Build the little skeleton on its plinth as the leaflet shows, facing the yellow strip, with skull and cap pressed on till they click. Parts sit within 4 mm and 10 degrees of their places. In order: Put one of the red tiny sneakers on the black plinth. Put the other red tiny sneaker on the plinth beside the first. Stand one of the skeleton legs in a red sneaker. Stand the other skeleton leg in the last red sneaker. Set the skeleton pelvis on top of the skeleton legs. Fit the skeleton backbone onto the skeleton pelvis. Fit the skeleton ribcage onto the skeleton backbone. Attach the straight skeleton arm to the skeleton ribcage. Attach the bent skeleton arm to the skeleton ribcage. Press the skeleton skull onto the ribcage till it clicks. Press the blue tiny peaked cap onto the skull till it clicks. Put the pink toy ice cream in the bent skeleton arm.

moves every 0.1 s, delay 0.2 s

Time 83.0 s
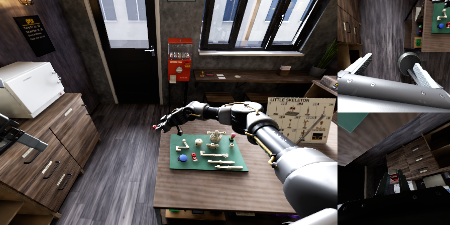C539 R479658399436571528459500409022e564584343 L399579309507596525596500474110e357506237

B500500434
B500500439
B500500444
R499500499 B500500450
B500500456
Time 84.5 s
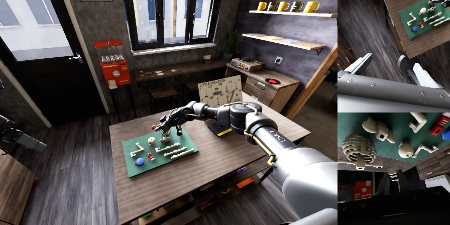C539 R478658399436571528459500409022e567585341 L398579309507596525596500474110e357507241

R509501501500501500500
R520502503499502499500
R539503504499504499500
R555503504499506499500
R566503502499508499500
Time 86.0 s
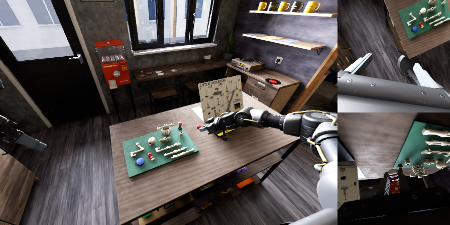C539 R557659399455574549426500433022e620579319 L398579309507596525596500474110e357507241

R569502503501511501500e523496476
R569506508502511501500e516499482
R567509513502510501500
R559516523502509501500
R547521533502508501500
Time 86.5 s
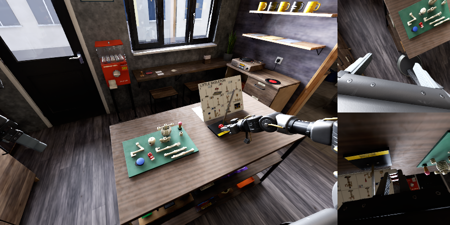C539 R592661402464572559415500448022e630577309 L398579309507596526596500474110e357507241

R528525538501506501500
R509524537501504500500
R497520530
R493515522
R493511516
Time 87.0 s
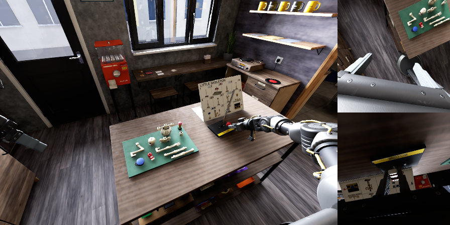C539 R605672419468571563411499455022e614590320 L398579309507596525596500474110e357506241

R494509511
R496508506
R498506502
hold
R500501500
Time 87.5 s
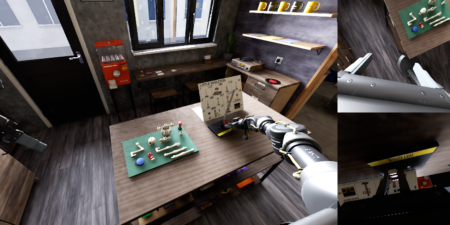C539 R603676424468571563410500456022e602597326 L398579309507596525596500474110e357506241

hold
hold
hold
R498500500
R497501500
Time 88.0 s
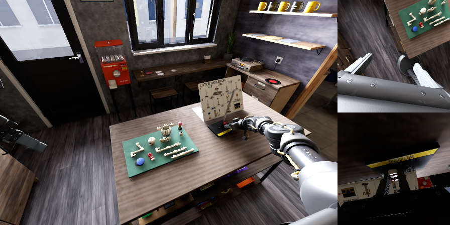C539 R603677424469571563410500456022e601597326 L398579309507596525596500474110e357507241

R497502500
R499503500
R500503500
R500502500
R499502499
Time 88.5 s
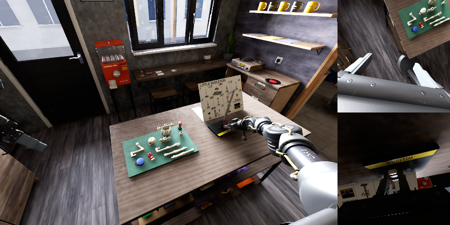C539 R602678424469571563410500456022e599598326 L398579309507596525596500474110e357507241

R500502499
R500503499
R500504500
R500504500
R499503500
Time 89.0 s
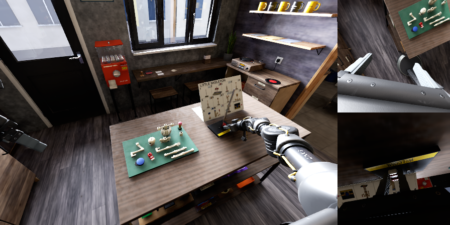C539 R602680424468571563410500456022e596600327 L398579309507596525596500474110e357507241

hold
hold
R500501500500500500510
R501501499500500500508e502500499
R503497495
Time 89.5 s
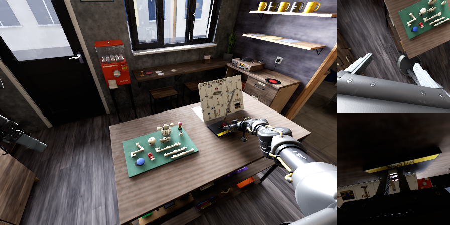C539 R602680424468570564410500456023e594602327 L398579309507596525596500474110e357507241

R505490491
R507484488
R499484483499499500500
R484483478
R469483473500498500500
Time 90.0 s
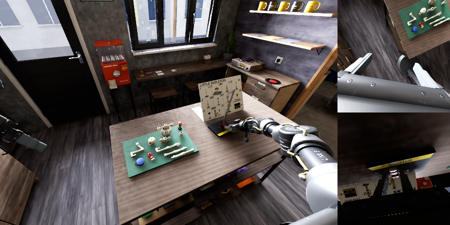C539 R602675418469571563410500456030e611593321 L398579309507596525596500474110e356507241

R457485470500497500500
R448487468500497500510
R442489468500497501500
R442491469499496501500
R440492470499496501500
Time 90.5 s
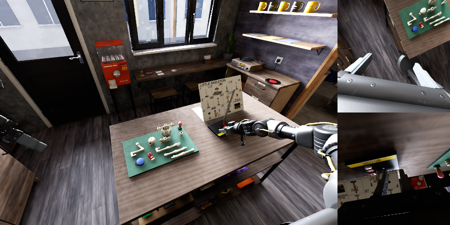C539 R579668403467571562412500452040e625584312 L398579309507596525596500474110e357506241

R441493472500496500500
R439494472500496500500
R440494473500496500500
R439495473499496500500e482506515
R440496473499496500500e479506517
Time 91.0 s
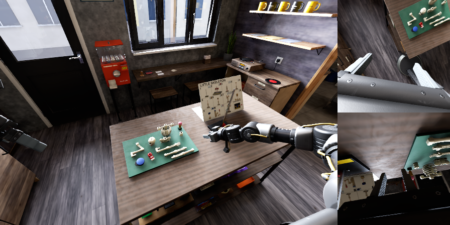C539 R548664388463571560415501447040e623586314 L398579309507596525596500474110e357506241

R440496474500496500500e475509518
R439498474500496500500
R440498475500496501500
R440499474500496501500
R439500474500497500500
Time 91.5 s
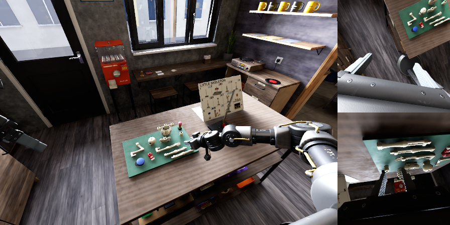C539 R517663375458571557419500441040e609591323 L398579309507596525596500474110e357506241

R440502476500497500500
R439504476500497500500e450516515
R441507477500498500500e448516512
R446510480e450516508
R455513484
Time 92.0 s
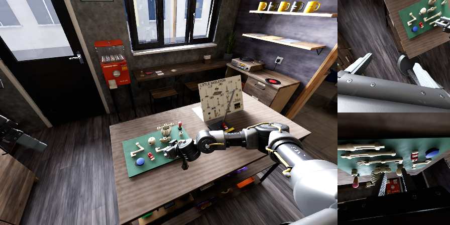C539 R489665364456571555422500437040e585600331 L398579309507596525596500474110e357506241

R469512490
R483510495
R494506498
R499503499
hold
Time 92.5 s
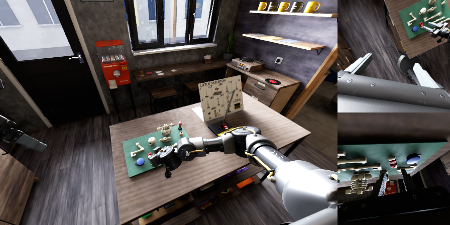C539 R474670359456571555422500437040e571606332 L398579309507596525596500474110e357507241

R500500500
R500500500
R499504501
R498509503
R496516505
R495520506
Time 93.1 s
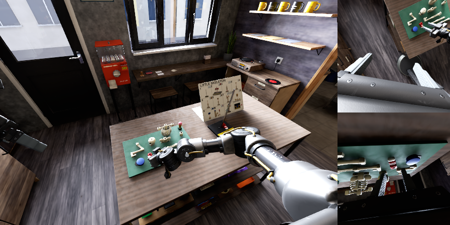C539 R474672360456571555422500437040e571607332 L398579309507596525596500474110e357507241

R496520505
R497516504
R498511503
R499507502
hold
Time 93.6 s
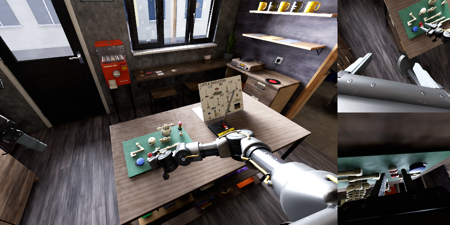C539 R472681362456571555422500437040e567610330 L398579309507596525596500474110e357507241

hold
hold
R500500500500501501460
hold
hold
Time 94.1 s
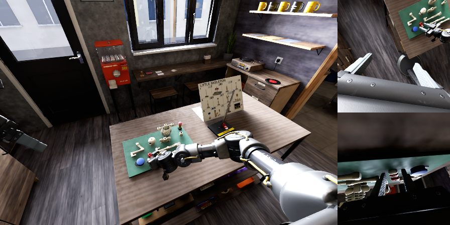C539 R472682363456571555422500438036e567610330 L398579309507596525596500474110e357507241

R500499500
R500493500
R500485500
R501480500
R500479500
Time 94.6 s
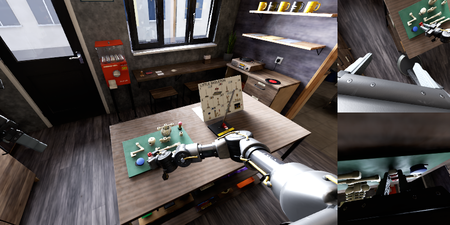C539 R472678363456571555422499438022e567609330 L398579309507596525596500474110e357507241

R500482500
R500487500
R500493500
hold
R500500500
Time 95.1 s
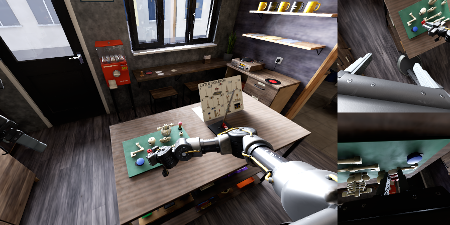C539 R472671363456571555422499438022e569607332 L398579309507596525596500474110e357507241

hold
R501500500
R506496503
R515492506
R532489512499501500500
R547488518499502500500
R557490522500503500500
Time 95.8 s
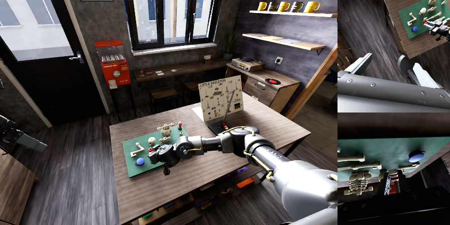C539 R476669364456571555422499438022e575604332 L398579309507596525596500474110e357507241

R561494523500503500500
R561497523500503500500
R560497523500503500500
R560499523500503500500
R561500524500503500500e538483485
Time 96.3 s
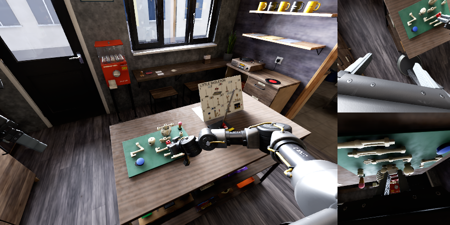C539 R505666375459571557418499442022e599596327 L398579309507596525596500474110e357507241

R561502524500504500500e534484485
R561502525500504500500e530486484
R560503524500504500500e526489484
R559503524501503500500e522489486
R559505525501503500500e518491488
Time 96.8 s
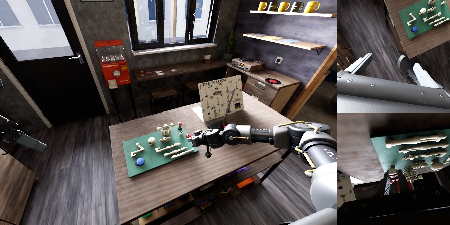C539 R537666388462571559415499447022e616589319 L398579309507596525596500474110e357507241

R559505527500504500500e514494489
R558506527500504500500e509497492
R558507527500503499500
R556508527501503499500
R550509527
